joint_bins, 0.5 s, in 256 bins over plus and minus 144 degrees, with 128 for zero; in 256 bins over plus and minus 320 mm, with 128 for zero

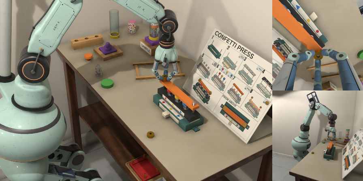R joints 25 18 98 7 54 -138, 438 -197 908, 2 1 -100, -35 94 0, 21, tips 0 -17 146, 17 9 146, -16 10 146. Torso joints 174. Camera -411 -1371 1895, 42 69 -59, 86 -52 0

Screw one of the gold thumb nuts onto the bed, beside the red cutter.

128 127 129 128 127 182 11 128 128 128 128 128 128 128 128 128 128
